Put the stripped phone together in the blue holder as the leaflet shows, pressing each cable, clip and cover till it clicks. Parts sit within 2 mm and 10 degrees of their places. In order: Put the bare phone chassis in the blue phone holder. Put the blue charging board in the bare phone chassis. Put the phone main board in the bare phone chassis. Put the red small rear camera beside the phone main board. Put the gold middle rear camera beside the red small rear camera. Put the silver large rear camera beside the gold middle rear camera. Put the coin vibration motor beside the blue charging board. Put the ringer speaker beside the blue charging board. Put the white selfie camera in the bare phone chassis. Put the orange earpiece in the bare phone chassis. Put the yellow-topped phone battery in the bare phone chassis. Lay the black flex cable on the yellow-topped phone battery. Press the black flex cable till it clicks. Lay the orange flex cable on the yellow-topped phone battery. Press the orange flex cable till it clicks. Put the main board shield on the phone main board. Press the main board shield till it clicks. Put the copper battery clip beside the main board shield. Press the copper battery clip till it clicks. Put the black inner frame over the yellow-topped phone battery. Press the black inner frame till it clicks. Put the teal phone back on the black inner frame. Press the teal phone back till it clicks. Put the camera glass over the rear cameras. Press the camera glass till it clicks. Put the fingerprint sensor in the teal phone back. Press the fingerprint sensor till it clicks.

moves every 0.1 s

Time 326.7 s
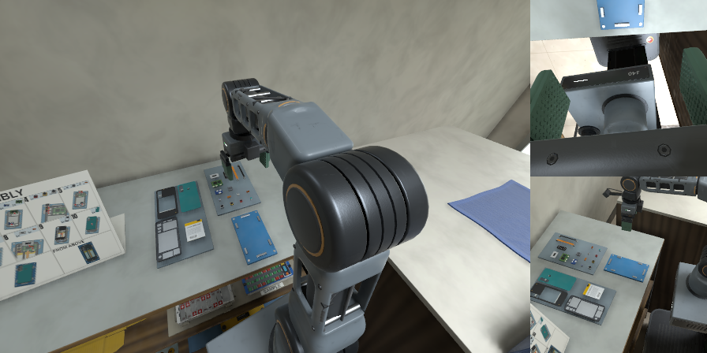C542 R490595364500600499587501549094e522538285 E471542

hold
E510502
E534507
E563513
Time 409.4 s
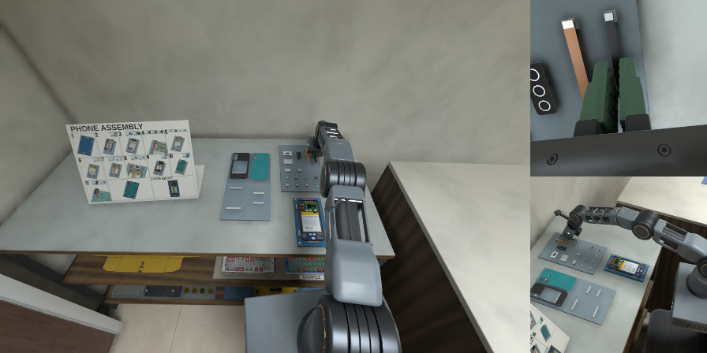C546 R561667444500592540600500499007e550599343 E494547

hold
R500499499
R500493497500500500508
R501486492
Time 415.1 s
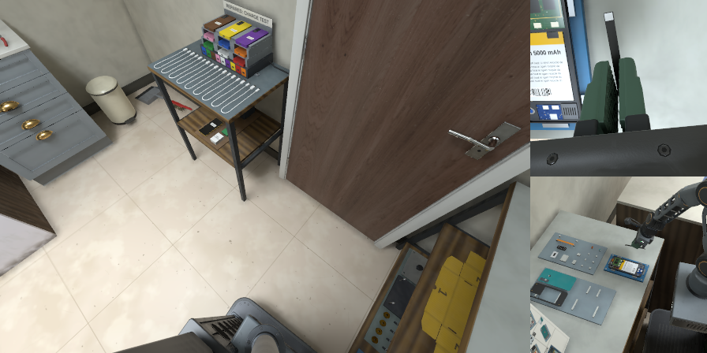C557 R557651107533592478445500417006e517536162 E623558

E430495
E405493
E383492
E362490
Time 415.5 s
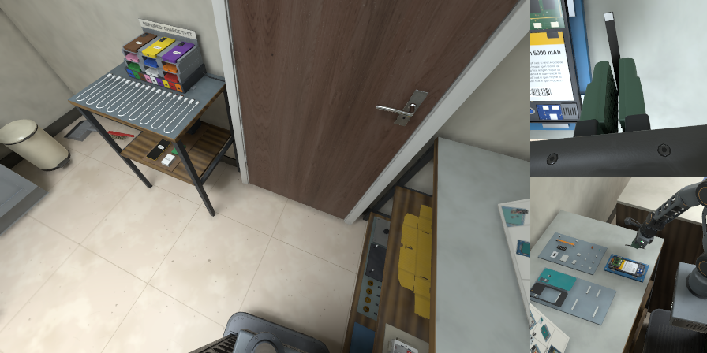C556 R598652132539592491476500403006e541537170 E604556

E345489
E331488
E321487
E315487
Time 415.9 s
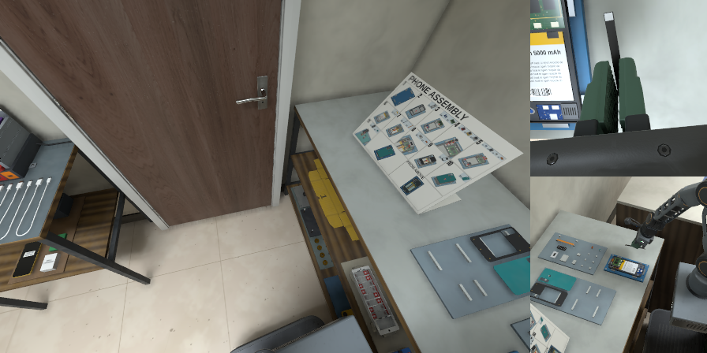C553 R641652214536592518543500410006e573538208 E564554

E313487
E316487
E322487
E333488
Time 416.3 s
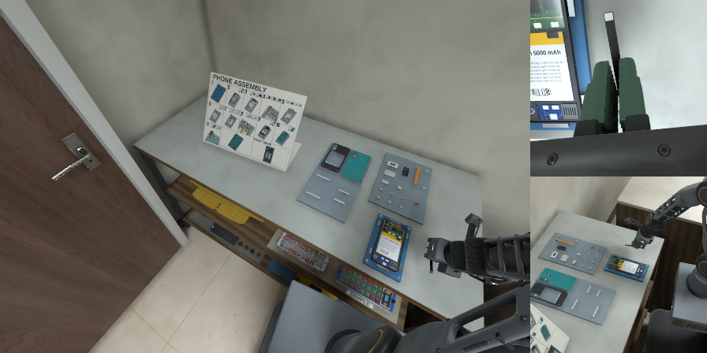C550 R614653316513592538594500467006e570539264 E519550

E347489
E365490
E386492
E409494
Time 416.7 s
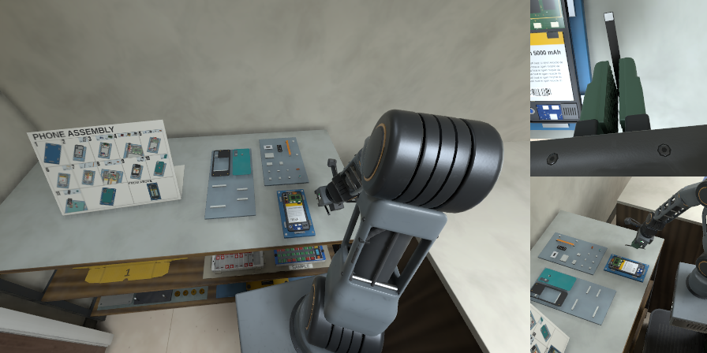C547 R546654364489592538596500527006e540539296 E485548

E434495
E460497
hold
hold
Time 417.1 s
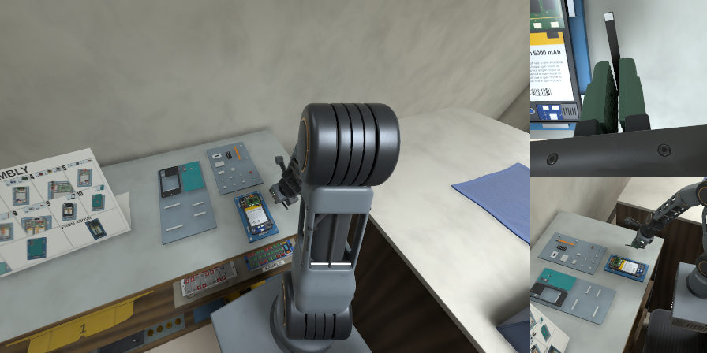C546 R515654370481592535588500548006e525540303 E472547

hold
hold
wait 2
B500500499
B500500490
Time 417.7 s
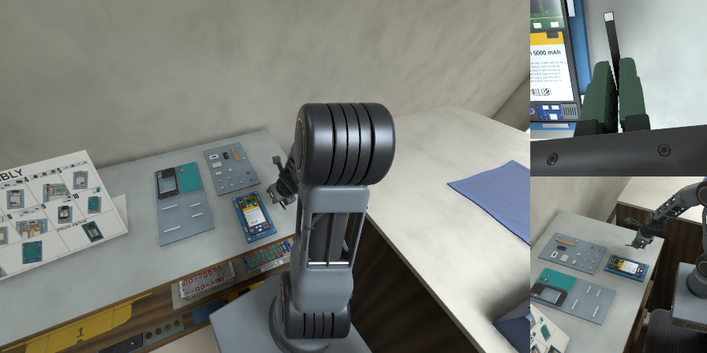C546 R514654370480592535588500548006e524540303 E471547

B500500474
R501500500 B500500454
B500500442
B500500441
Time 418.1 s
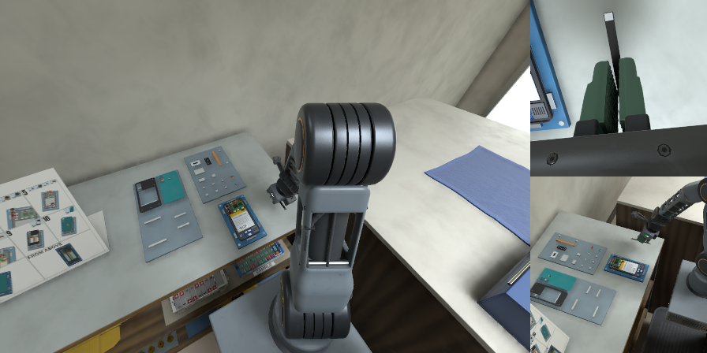C546 R514654370480592535588500548006e523540303 E471547

B500500451
B500500467
B499500486
R499500500 B495500499
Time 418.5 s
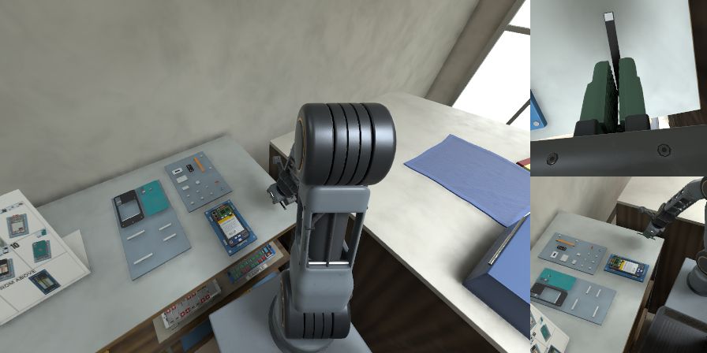C546 R514654370480592535588501548006e524540303 E471547

B487500503
B478500502
B469500501
B461500501
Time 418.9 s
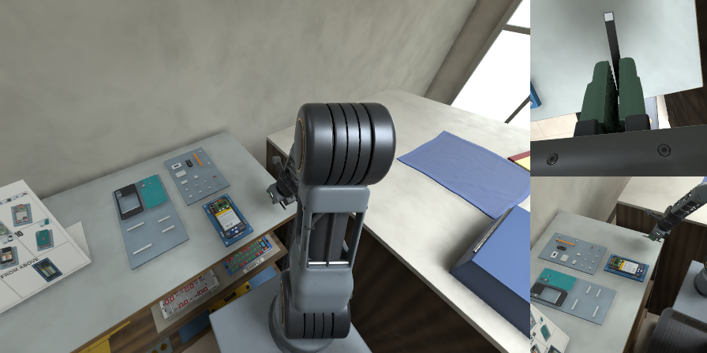C546 R514654370480592535588500548006e523540304 E471547

B453500500
B447500500
B441500500
B436500501
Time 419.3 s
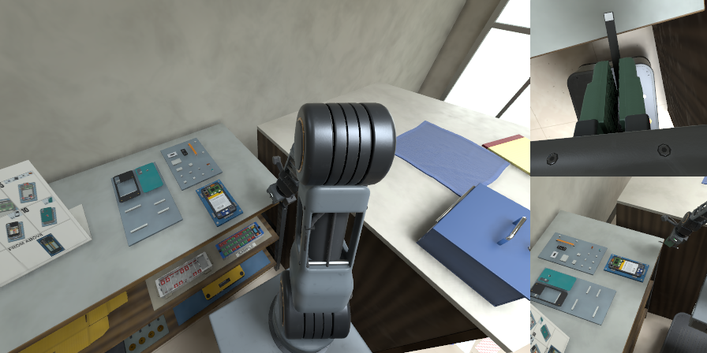C546 R514654370480592535588500548006e523540306 E471547

B432500501
B429500501
B427500501
B427500501
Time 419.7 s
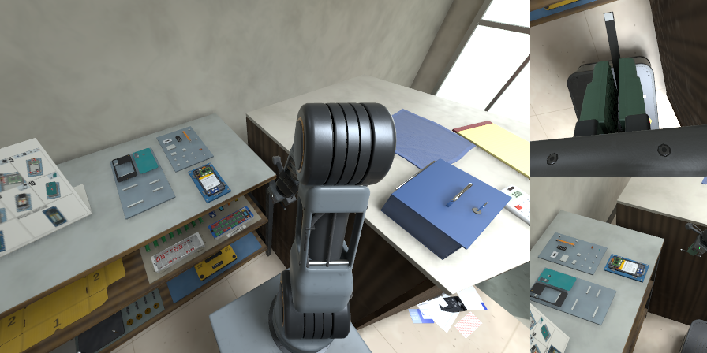C546 R514654370480592535588500548006e522540306 E471547

B428500501
B430500501
B433500501
B437500501
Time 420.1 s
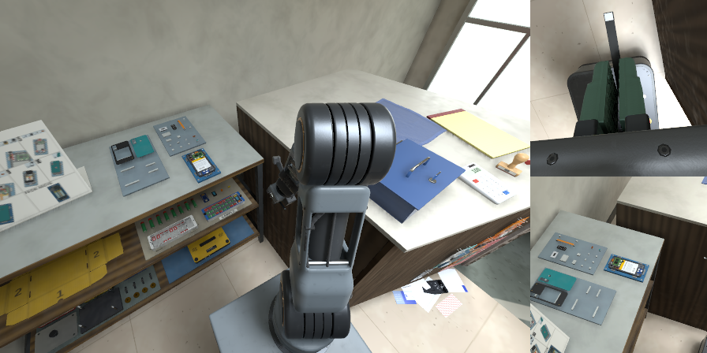C546 R514654370480592535588500548006e523540306 E471547

B442500500
B448500500
B454500500
B463500501
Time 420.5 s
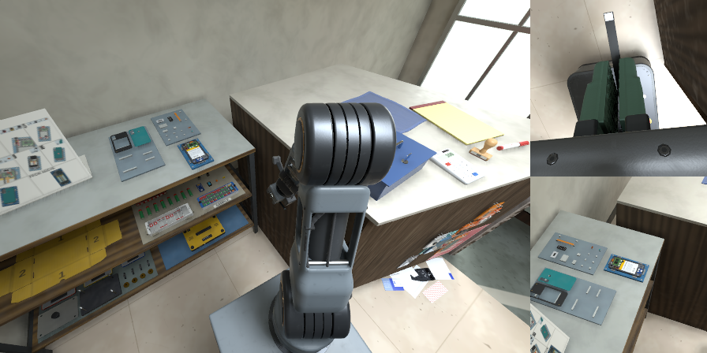C546 R514654371480592535588500548006e523540305 E471547

B471500501
B480500500
B488500500
B498500502
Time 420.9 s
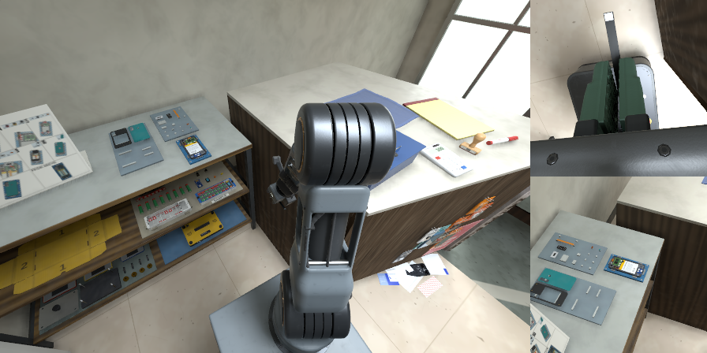C546 R514654371480592535587500548006e524540303 E471547

B506500510
B515500522
B522501537
B530501549
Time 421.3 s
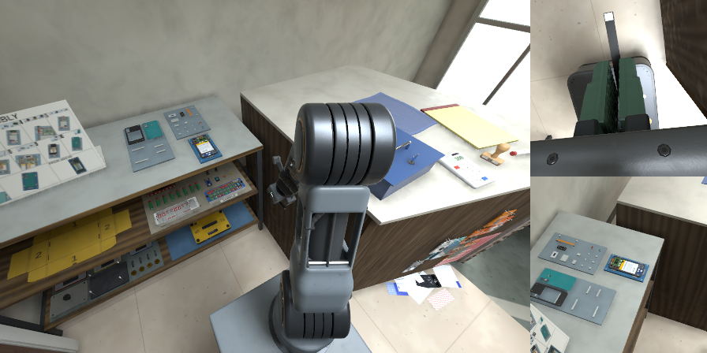C546 R514654370480592535587501548006e526540302 E471547

R499500500 B536502558
B542502565
R499500500 B545503572
B548503576
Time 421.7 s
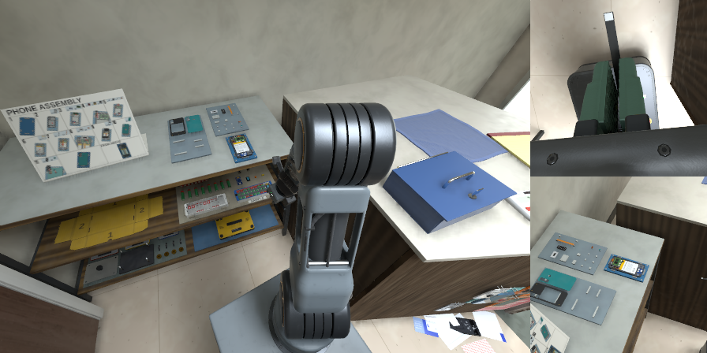C546 R514654370480592535588501548006e526540301 E471547

R499500500 B550504579
B550504579
B549504577
B546503572
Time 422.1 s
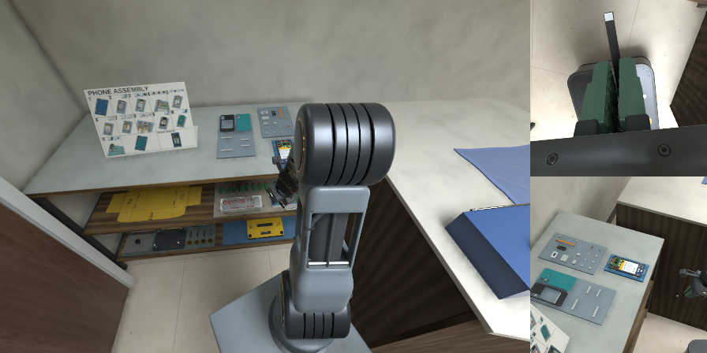C546 R514654370480592535588500548006e526540301 E471547

B542503566
B537502558
B531502548
B524501536
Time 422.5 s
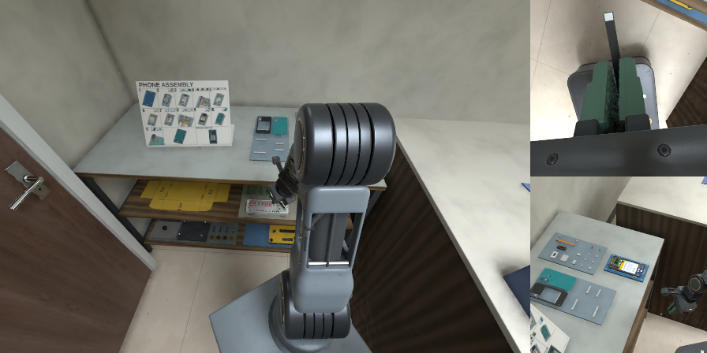C546 R514654370480592535588500548006e525540301 E471547

R501500500 B516501525
B508501512
R502499500 B506501499
B512501486
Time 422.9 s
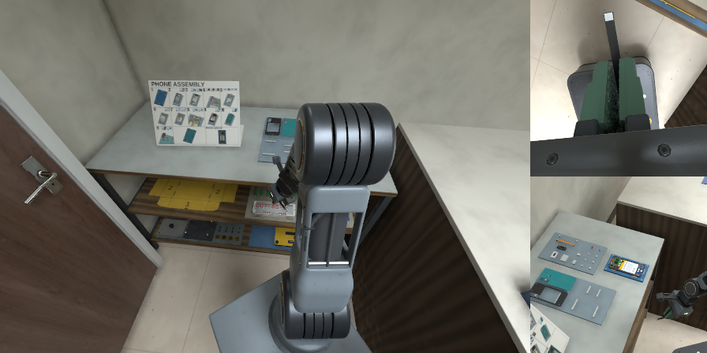C546 R514654371480592535588500548006e524540303 E471547

B524500470
B536499455
R500501501 B547498441
R501501501 B555497433
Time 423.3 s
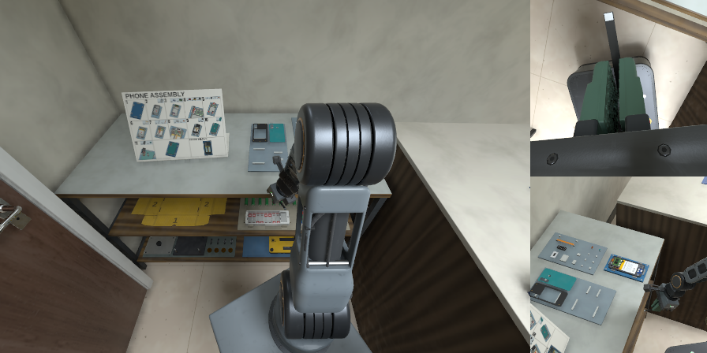C546 R514654371480592535588500548006e525540301 E471547

B561496424
B564495420
B566495419
B566495420
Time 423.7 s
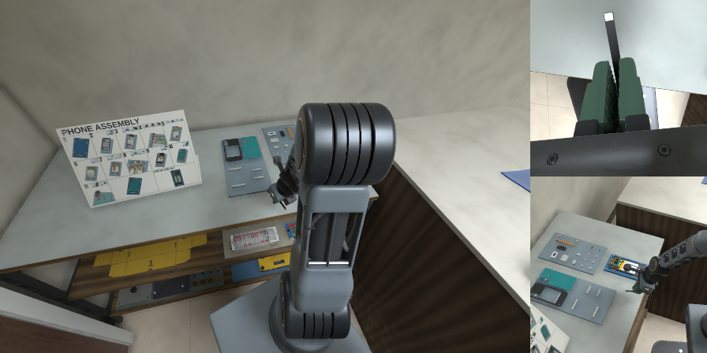C546 R515654371480592535588500548006e525540300 E471547

B563495425
B558495431
B551496441
B542497453
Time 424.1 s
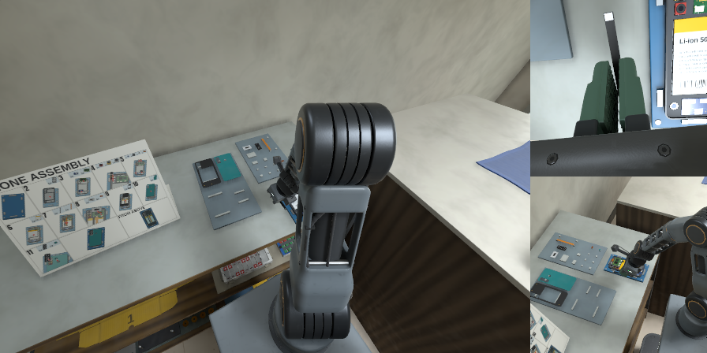C546 R515654370480592535588501548006e525540301 E471547

B532498466
R500499499 B520498480
B508499493
R499499499
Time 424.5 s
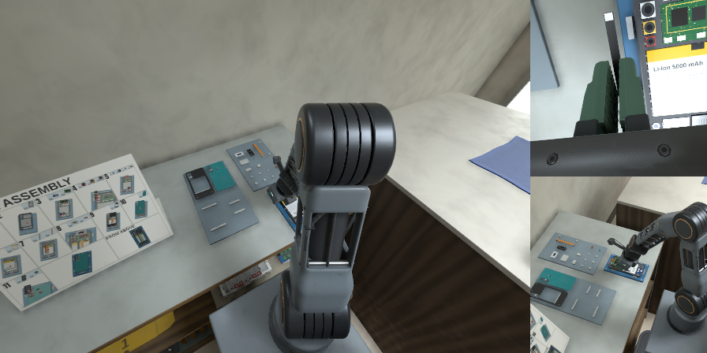C546 R514654370480592535588501548006e525540303 E471547

hold
R500500500
hold
hold
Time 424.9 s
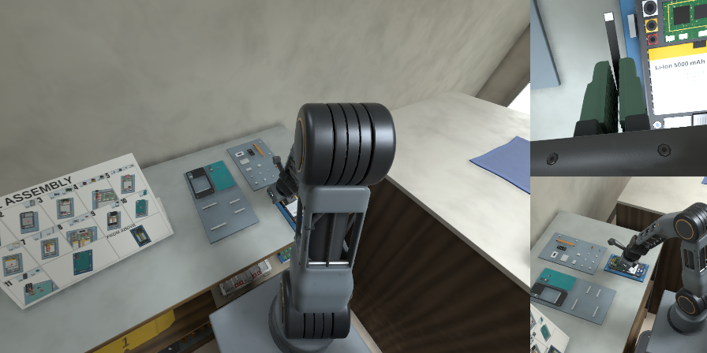C546 R514654370480592535588500548006e524540303 E471547

hold
R500499500 B500500500
R502493500
R505489500
R517495500
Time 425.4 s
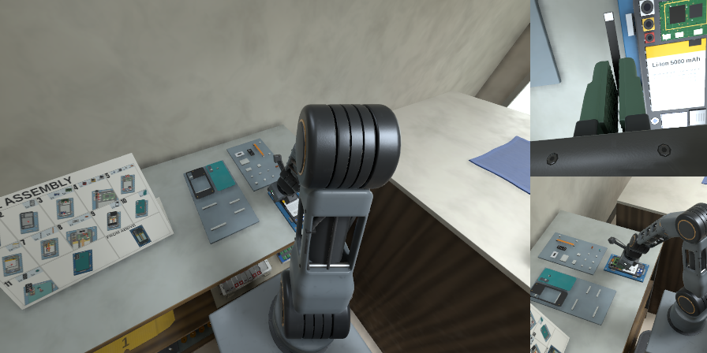C546 R515652371480592535587500548006e525539301 E471547

R528506501
R530516501
R525521501
R516522500
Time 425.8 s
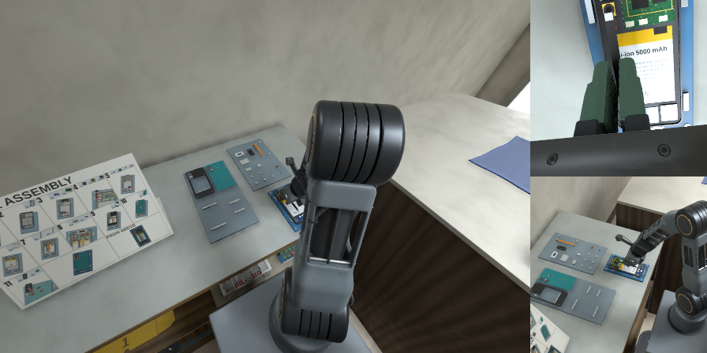C546 R526657371480592535587501549006e529541306 E471547

R510520500
R505515500
R502510500
hold
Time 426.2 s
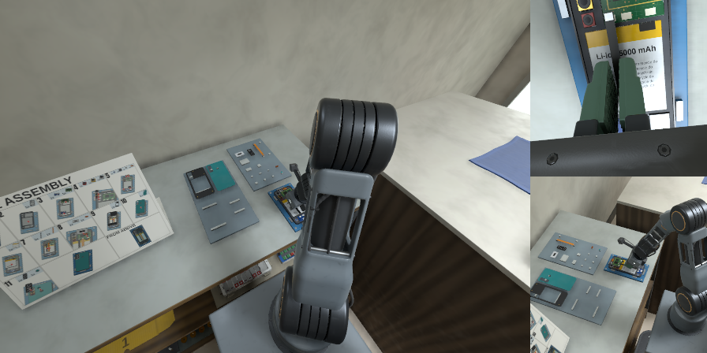C546 R529664371480592535588501548006e531544312 E471547

hold
hold
hold
R500503499
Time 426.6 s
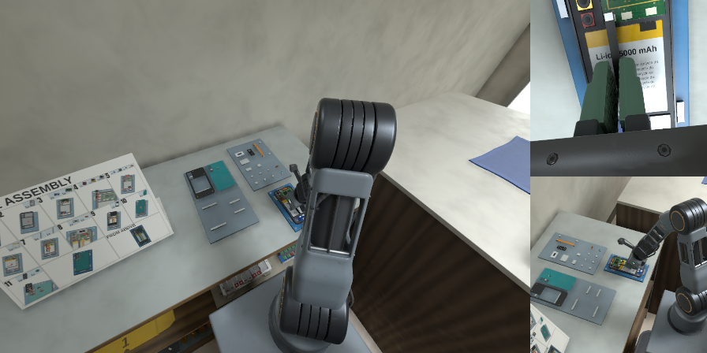C546 R529664371480592535588501548006e531544312 E471547

R499506499501501500500
R499506499
R500504499500500500510
R500502500500500500504
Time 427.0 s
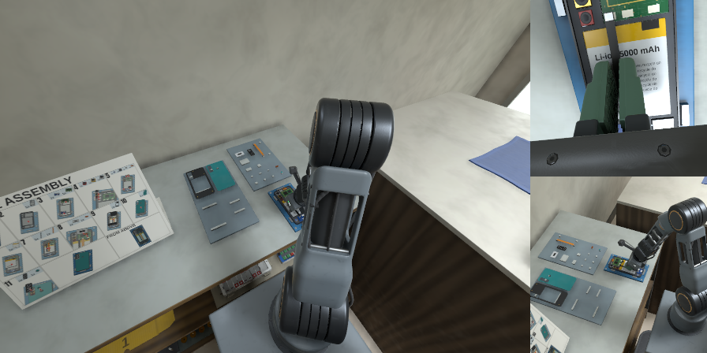C546 R529666370480592535588500548006e531544314 E471547

R500500500
R500498500
R500496501499500500500
R498497503495500498500
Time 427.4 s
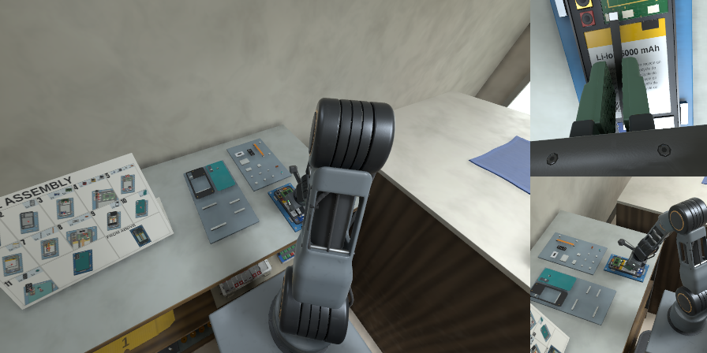C546 R529665370481592534588501548010e531544313 E471547

R497500506492500496490
R496502508490500494500
R497502507490500494500
R498501505493500495500
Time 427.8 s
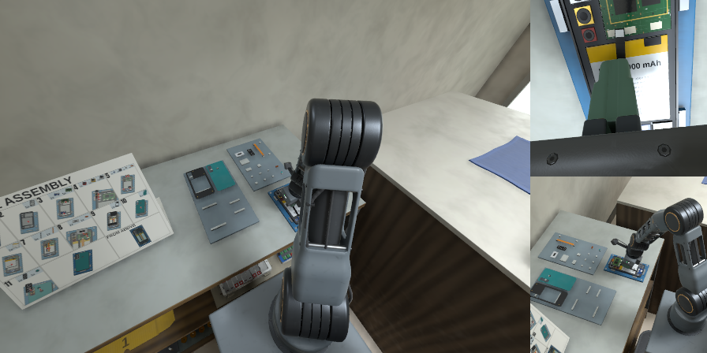C546 R527666373488597522588500548000e529545316 E471547

hold
hold
hold
R501497499500502500510
R501494499499504500500
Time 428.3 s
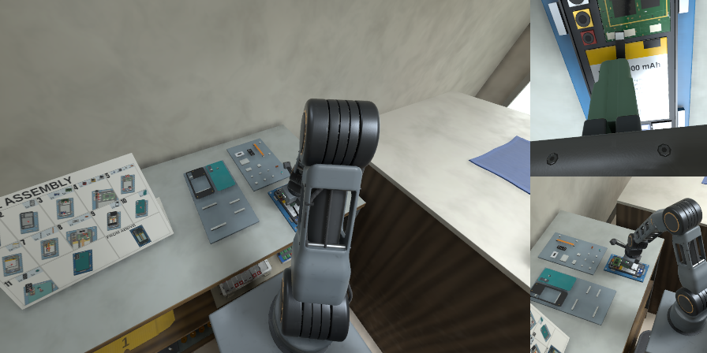C546 R527665373489597521588500547000e528546316 E471547

R501496499498507499500
R502499500497509499500
R502502500498507499500
R501503500
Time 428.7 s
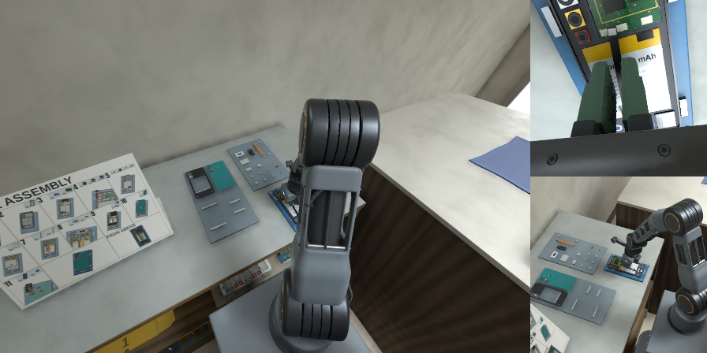C546 R528664373492598518593500538010e527545316 E471547

R500503500
hold
hold
hold
R500502500
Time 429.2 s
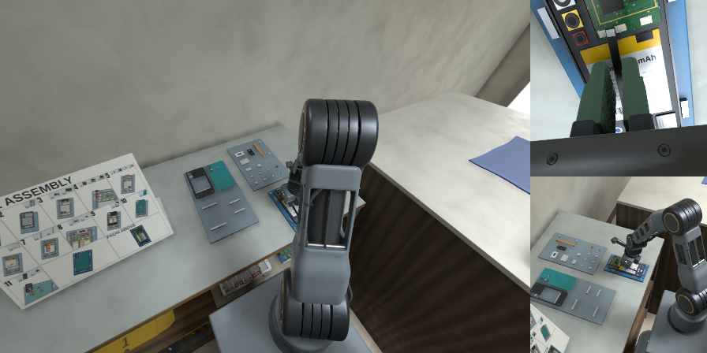C546 R528665373493598518593500537010e527546316 E471547

R500504500
R500504500500500501500
R500503500
R500502500
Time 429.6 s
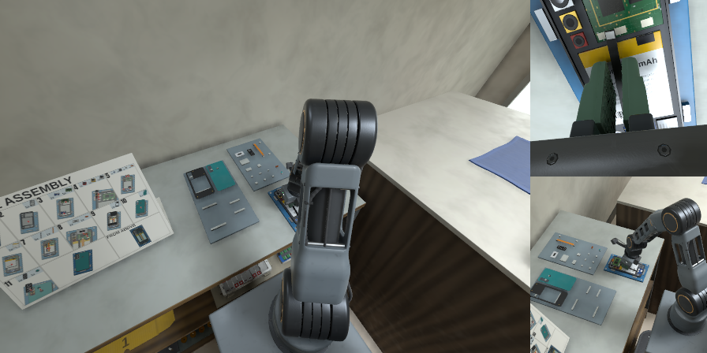C546 R528667373492598519593501537010e528546318 E471547

hold
hold
R500500500500500500497
hold
hold
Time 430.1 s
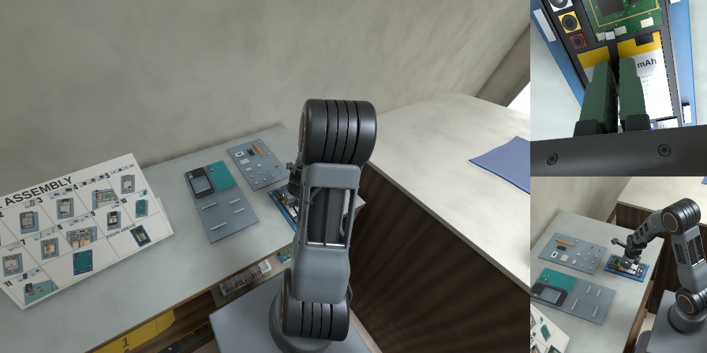C546 R528667373492598519593501537007e528546318 E471547

hold
hold
R500496500500499500497
R500492500500497500500
R499492500500493500500
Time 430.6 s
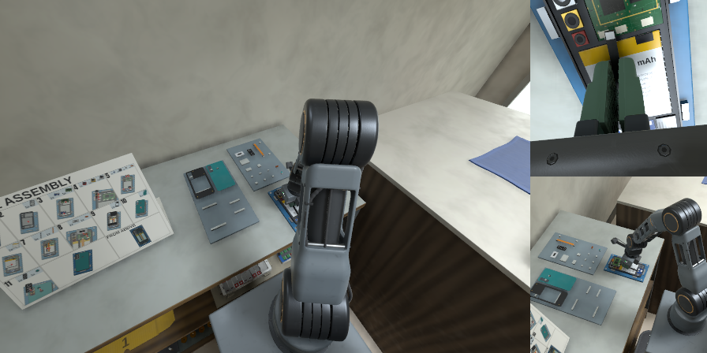C546 R528665373491598518592501539006e528546316 E471547

R499496499500490500508
R499502499500493500500
R500504500
R500504500
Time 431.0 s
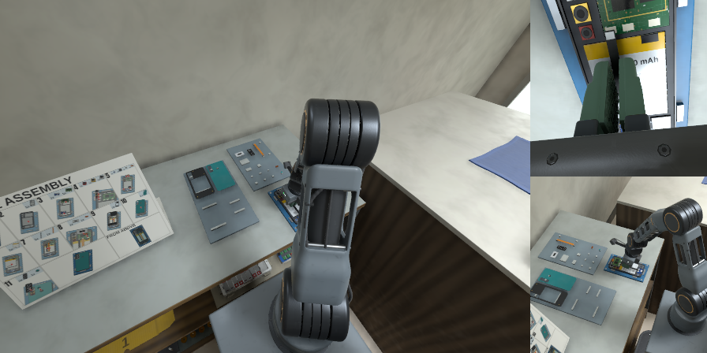C546 R527665373490598518588501547006e528546317 E471547

hold
hold
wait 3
R499501500
R499503500
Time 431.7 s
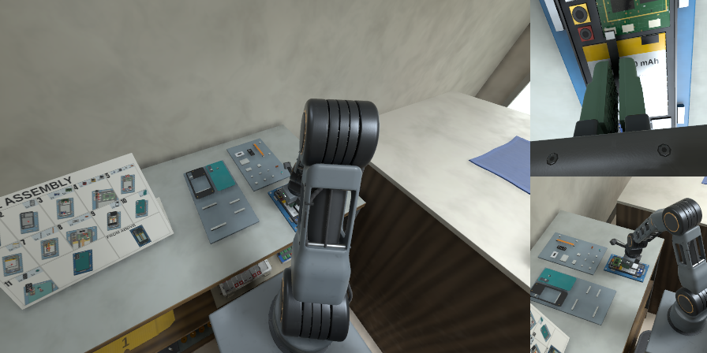C546 R527666373490598518588501547006e528546317 E471547

R500504500
R500503500500499500510
R500501500500500500504
R500500500500500500500
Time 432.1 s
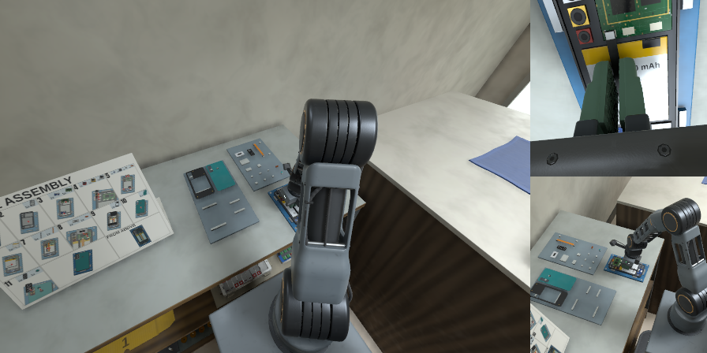C546 R527667373490598517588501548006e528546318 E471547

R500498500
R500495501
R499495502
R499497502
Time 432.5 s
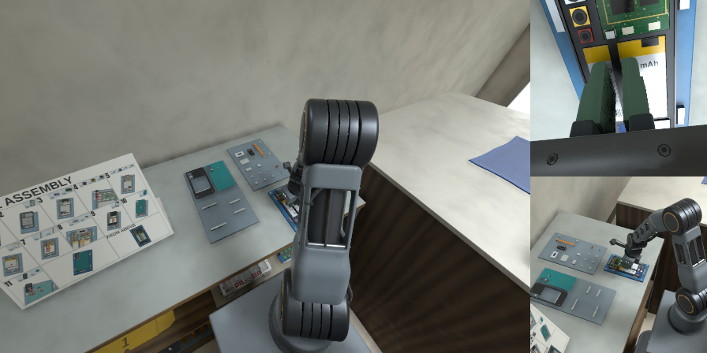C546 R527665373490598518588501548010e528546317 E471547

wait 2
R500500500500500500490
hold
R500501500
hold
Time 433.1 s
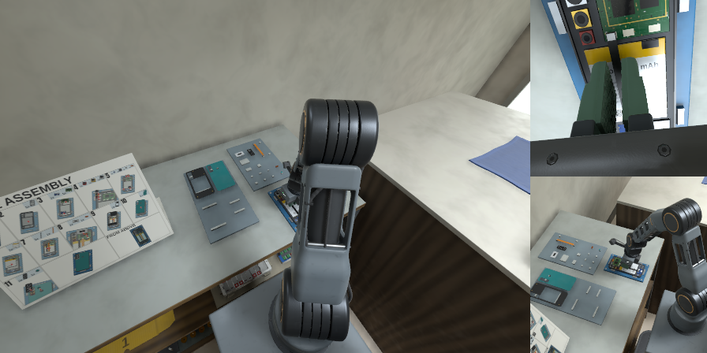C546 R527665374490598517588501548005e528546317 E471547

hold
hold
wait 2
R500503500
R499507500
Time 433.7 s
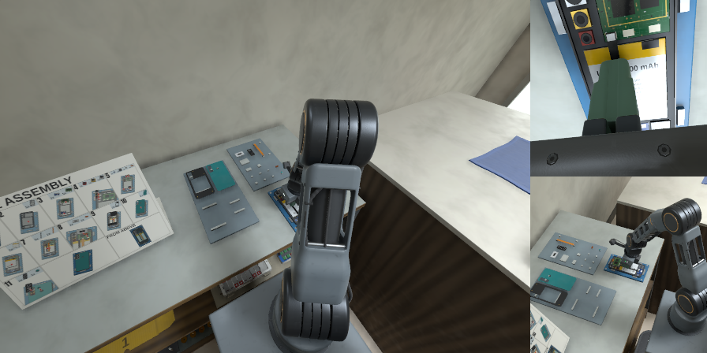C546 R527666374490598517588501548000e528546318 E471547

R499512501
R499516501
R499517501
R499515501500500500500
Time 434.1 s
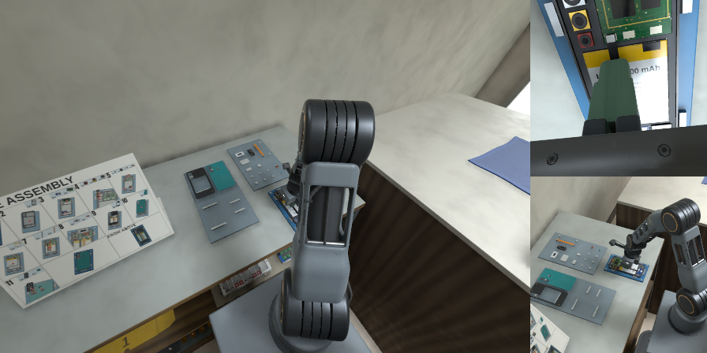C546 R527667374490598518588500548000e528547320 E471547

R499508501
R500501500500500501518
R500498500
R500495500
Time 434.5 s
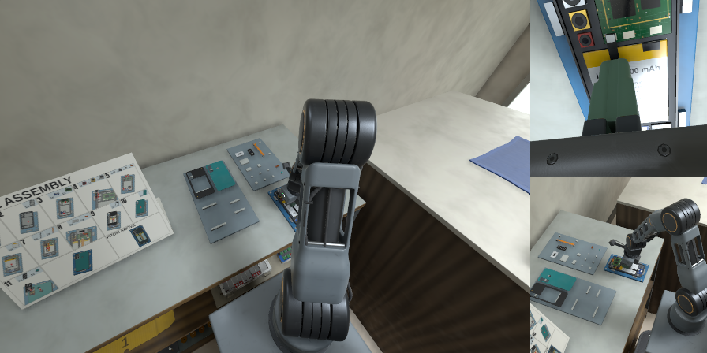C546 R527666373490598517588501548000e528546318 E471547

R499495500501500500500
hold
hold
hold
hold
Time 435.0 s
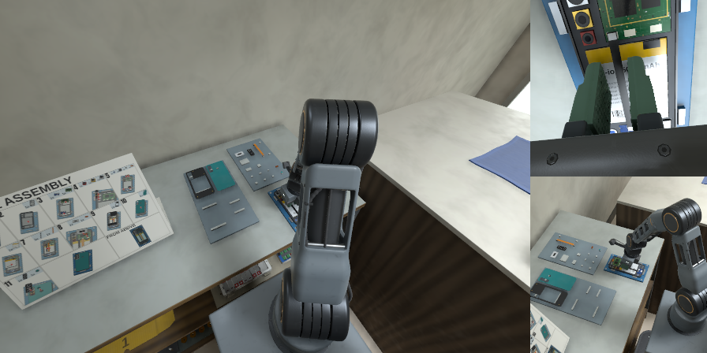C546 R527665373490598518588500548018e528546317 E471547

hold
R499495504
R496489510501500500500
R491487524502500501500
R485488536503500502500
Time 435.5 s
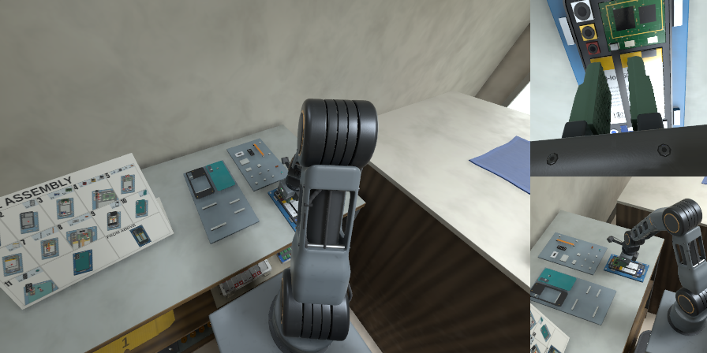C546 R525662378490598519588500548018e527546317 E471547

R482490545503500502500
R481492547503500502500
R480495549504499502500
R480496550505500502500
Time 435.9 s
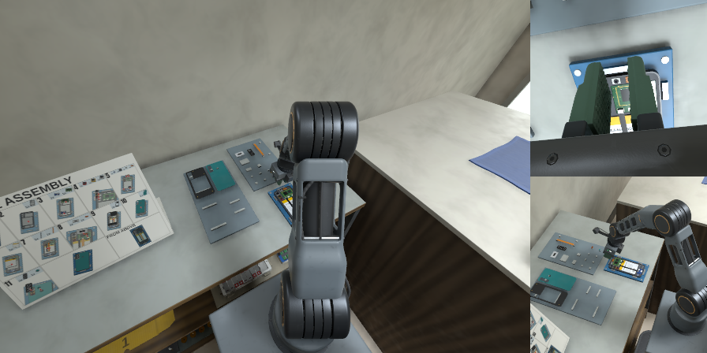C546 R517659398487596523588500548018e524551325 E471547

R480497550505500503500
R480498549505500503500
R480499549505500502500
R481499550505500502500
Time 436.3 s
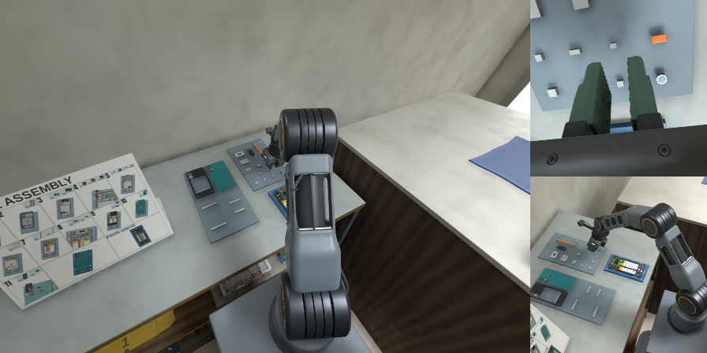C546 R509658418484594529588500548018e521560335 E471547

R480500550504500503500
R481501549504500503500
R481502549505500502500
R482503547505500502500
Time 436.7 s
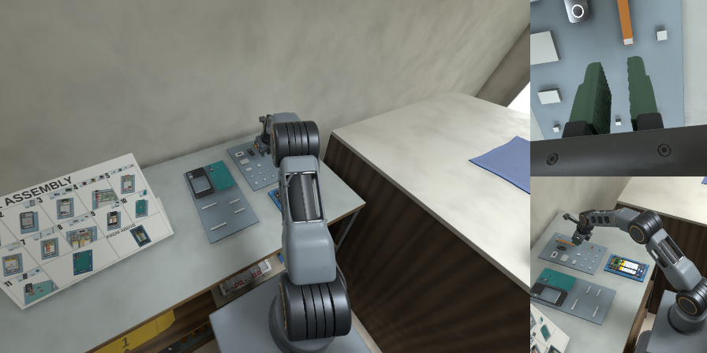C546 R501658439481592535588500548018e518575346 E471547

R483505542504500502500
R486507536503500502500
R490510527
R493512519502500501500
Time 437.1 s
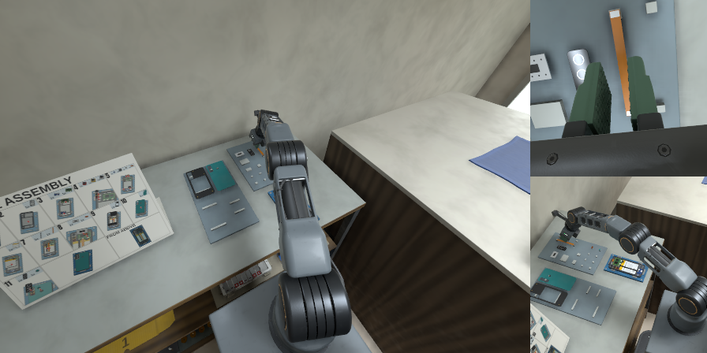C546 R495661454479590538588501548018e515594354 E471547

R496511510
R499509504
R500505501
hold
